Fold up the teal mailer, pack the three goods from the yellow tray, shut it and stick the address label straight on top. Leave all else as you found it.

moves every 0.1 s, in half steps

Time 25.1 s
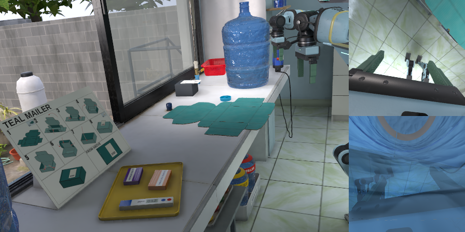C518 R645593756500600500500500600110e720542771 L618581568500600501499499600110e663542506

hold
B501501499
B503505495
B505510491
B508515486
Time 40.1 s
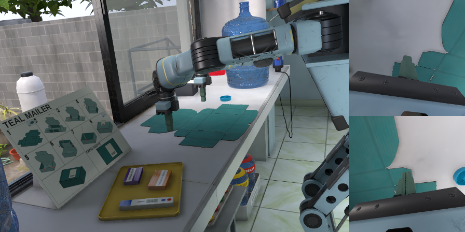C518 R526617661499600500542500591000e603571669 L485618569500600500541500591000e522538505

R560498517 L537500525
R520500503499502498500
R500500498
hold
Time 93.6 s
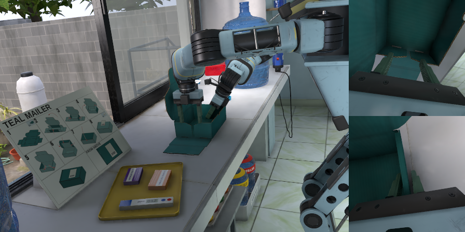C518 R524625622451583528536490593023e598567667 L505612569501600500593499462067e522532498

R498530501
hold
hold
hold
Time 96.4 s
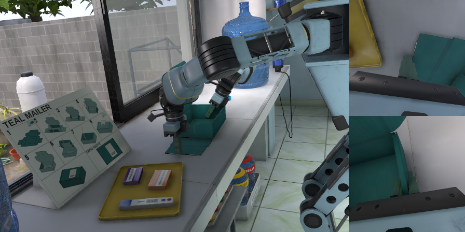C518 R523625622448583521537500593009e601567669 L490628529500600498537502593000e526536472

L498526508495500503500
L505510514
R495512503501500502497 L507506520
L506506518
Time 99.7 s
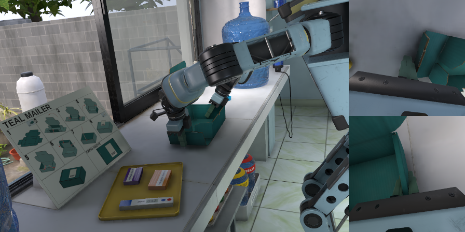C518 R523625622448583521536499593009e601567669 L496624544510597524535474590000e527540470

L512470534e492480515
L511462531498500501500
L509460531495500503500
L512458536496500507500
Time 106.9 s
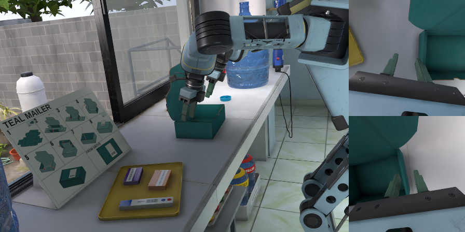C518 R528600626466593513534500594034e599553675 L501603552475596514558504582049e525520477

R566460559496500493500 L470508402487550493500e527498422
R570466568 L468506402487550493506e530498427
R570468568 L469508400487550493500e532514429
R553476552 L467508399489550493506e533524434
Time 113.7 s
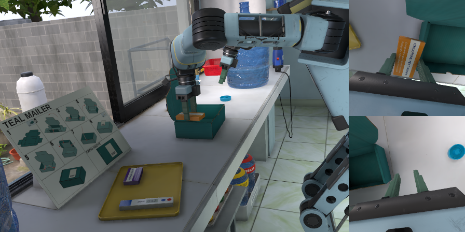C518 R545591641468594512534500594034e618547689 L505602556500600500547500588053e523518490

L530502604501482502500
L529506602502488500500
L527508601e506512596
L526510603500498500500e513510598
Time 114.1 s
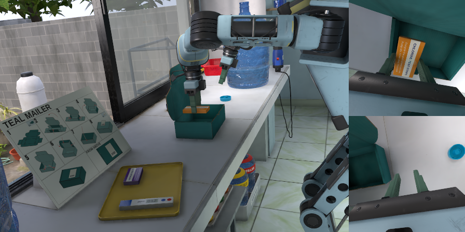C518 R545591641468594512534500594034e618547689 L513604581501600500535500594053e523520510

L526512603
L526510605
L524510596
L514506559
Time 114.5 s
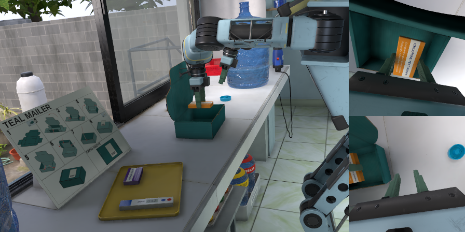C518 R545591641468594512534500594034e618547689 L518606601501600500534500594053e529526531

L505502520
hold
hold
hold
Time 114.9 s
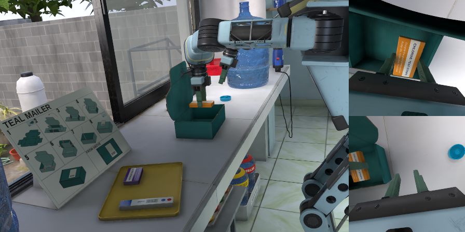C518 R545591641468594512534500594034e618547689 L520606606501600500534500594053e529526533

hold
L498540500e502520507
L498578501e507544514
L500588502e509552514
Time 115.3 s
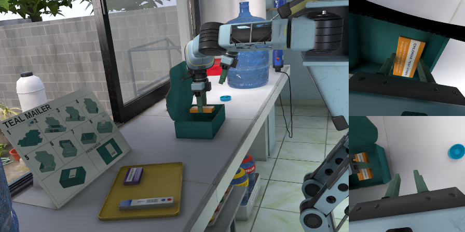C518 R545591641468594512534500594034e618547689 L520615606501600500535500594053e530531535

L498574501501500502500e509544514
L500558500
L500540500
L500522500
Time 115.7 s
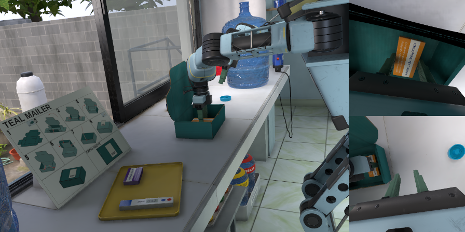C518 R545591641468594512534500594034e618547689 L519628606500600500534500594054e532539537

hold
hold
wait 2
L500506500500500500513
hold
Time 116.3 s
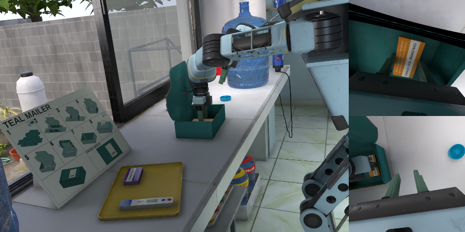C518 R545591641468594512534500594034e618547689 L519628606500600501534500594054e532540537

hold
L500500500
hold
hold
L500456500
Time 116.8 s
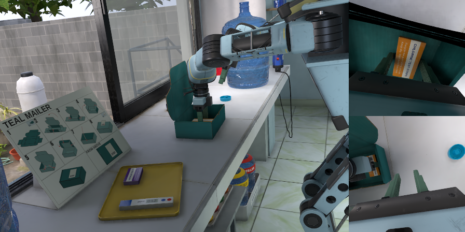C518 R545591641468594512534500594034e618547689 L519629606500600501534499594066e532540537

L500412498
L498398491500502500500e485430478
L499414479498504500500e487438470
L494438457498508500500e483450453
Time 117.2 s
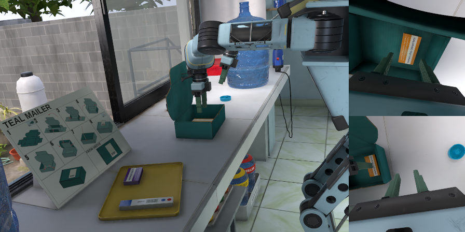C518 R545591641468594512534500594034e618547689 L519610604500600500536500593066e529527532

L489460436500514500503e478462431
L484478414500518498500e477470418
L483490401499520498500
L484496395498520500500
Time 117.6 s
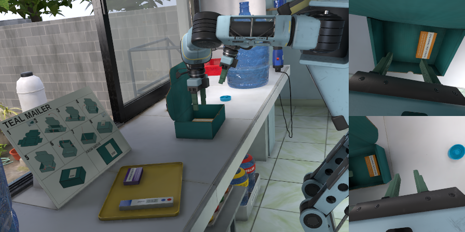C518 R545591641468594512534500594034e618547689 L516604590500600501546500589069e524520515

L484498397500520500500
L484498397500522498500e496488404
L482498397499522498503
L479496400498522500500
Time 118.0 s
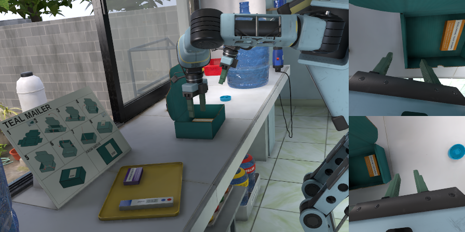C518 R545591641468594512534500594034e618547689 L512603564500600501561500579073e523518493

L475498401498522500500
L465500405500524500500e515502419
L458502410500526500500e519498429
L453504414499530498500
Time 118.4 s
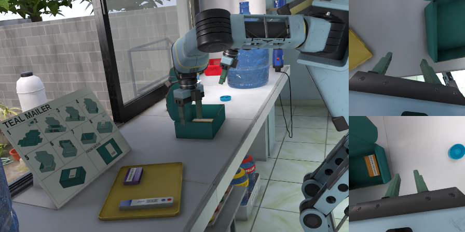C518 R545592641468594512534500594034e618547689 L505603546500600501573500568072e526518475

L443502420498532500500
L439512421498532500500
L430506425500534500500
L425508426500534500500e507512479
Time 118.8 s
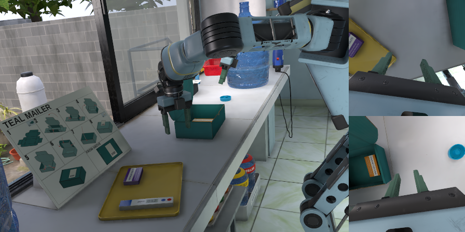C518 R545591641468594512534500594034e618547689 L490604526500600500589500546072e529521465

L423508428500536500500e502512490
L422506430500536500500e501514496
L422506430500536500500e497514505
L422508430500536502500
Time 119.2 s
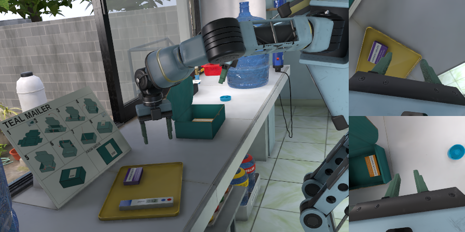C518 R545591641468594512534500594034e618547689 L473606511501600501598499521072e529524464

L424508430500536502500
L428506433500534502500
L431508438498532501500
L452504460498522501500
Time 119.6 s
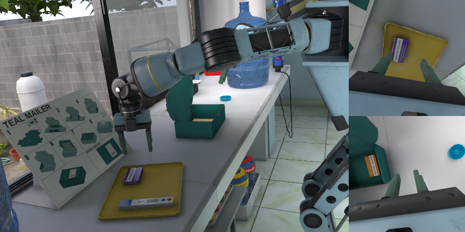C518 R545591641468594512534500594034e618547689 L457608496500600500600500496072e527531470

L481502485500510500500
hold
hold
hold
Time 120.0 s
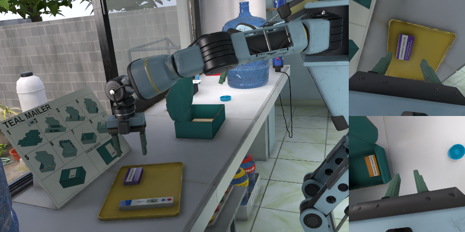C518 R545591641468594512534500594034e618547689 L455608494500600500600500491072e526532472

L498500500
L498510500500500502497
L493542502500498500500
L491568502500496500500
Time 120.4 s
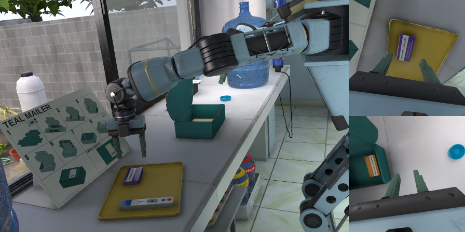C518 R545591641468594512534500594034e618547689 L454612494500600500600500492069e525535474

L491570502500496500500
L494560501500496502500
L498550501500498502500
L500538500
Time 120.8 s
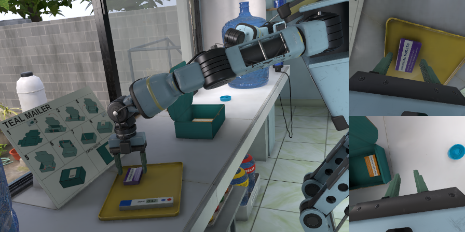C518 R545591641468594512534500594034e618547689 L453624495500600500600500495069e525545481

L498520500
hold
L500500500
L500500500500500500496
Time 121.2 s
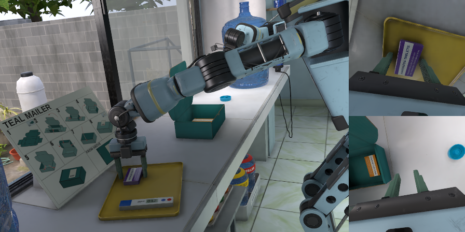C518 R545591641468594512534500594034e618547689 L453628495500600500600500495069e525547483

hold
L500500500500500500496
hold
L500500500500500500496
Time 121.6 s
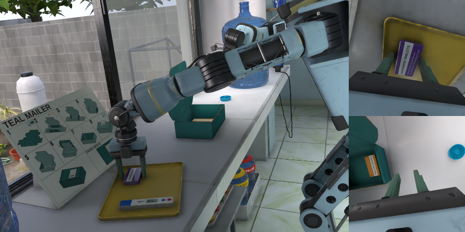C518 R545591641468594512534500594034e618547689 L453628495500600500600500495063e525547483

hold
L500500500500500500496
hold
L500500500500500500496
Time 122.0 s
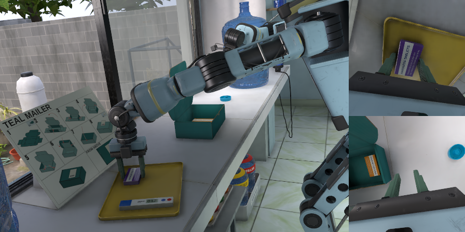C518 R545591641468594512534500594034e618547689 L453628495500600500600500495055e525547483

hold
L500500500500500500496
hold
L500500500500500500496
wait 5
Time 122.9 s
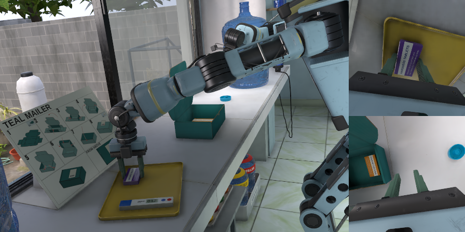C518 R545591641468594512534500594034e618547689 L453628495500600500600500495049e525547483

L502468500e498466483
L505436503500498500500e499442463
L517426508500492500500
L531442518500486498500
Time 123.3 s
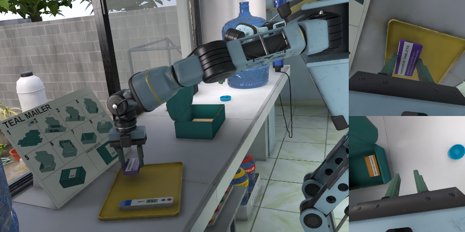C518 R545591641468594512534500594034e618547689 L454618496499600500600501497049e525537476

L546452532500476500500
L562464542500468500500
L576474551500462498500e519458457
L585482558500458498500e516464467
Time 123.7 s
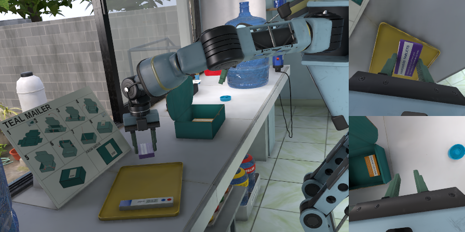C518 R545591641468594512534500594034e618547689 L465610502499600500599501516049e529527465

L590484561500456498500e515472473
L590484561500456498500e511478482
L586484562500456500500e506478493
L583486565500454500500e501478502
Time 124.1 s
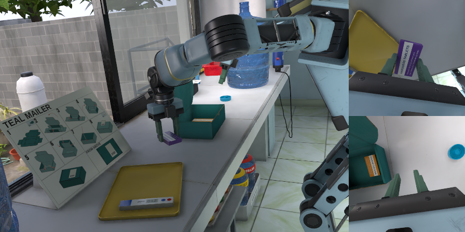C518 R545591641468594512534500594034e618547689 L486605517499600499586501550049e531522460

L573486573502454499500e494482517
L563490579500456498500e486486534
L549492588500456500500e479486553
L537494595500458500500e475488568
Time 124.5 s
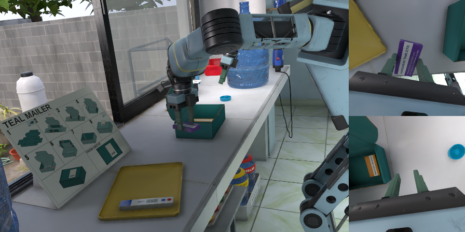C518 R545591641468594512534500594034e618547689 L501603534499600500565501576049e528518468

L527496601500460500500e474490582
L520500604500464500500
L517500607502470500500
L517504607502476500500
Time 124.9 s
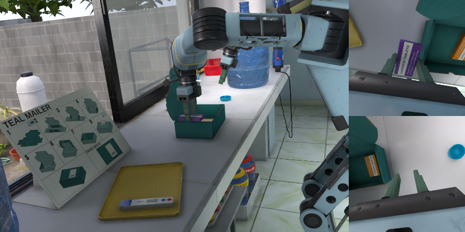C518 R545591642468594512534500594034e618547689 L506602556500600500542500591049e523517487

L518514605500484500500e492508601
L518516605500492502500
L520518606
L518516597502500500500
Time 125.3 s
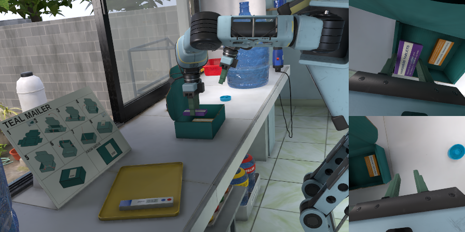C518 R545591642468594512534500594034e618547689 L511606579500600499535501594049e523521509

L512510561
hold
hold
hold
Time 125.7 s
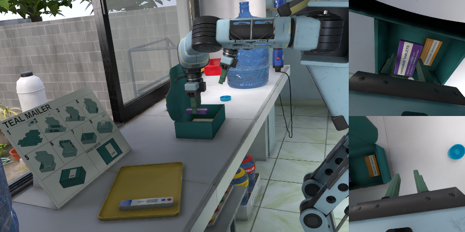C518 R545591641468594512534500594034e618547689 L512607587500600500535500594049e524524516

hold
hold
L498538500e501516513
L496576499e502538519
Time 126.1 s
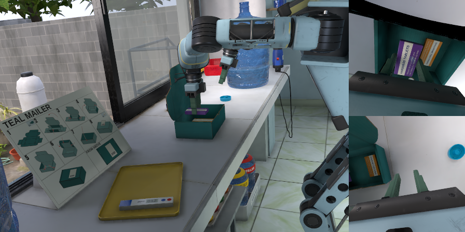C518 R545591641468594512534500594034e618547689 L512610587500600500535500594049e524525517

L498586500
L498570500
L500554500
L500538498
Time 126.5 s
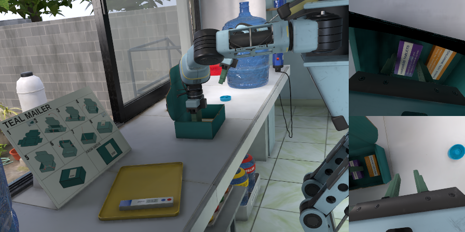C518 R545591641468594512534500594034e618547689 L512625587500600500535500594049e524535520

L500520500
L500506500
hold
hold
hold
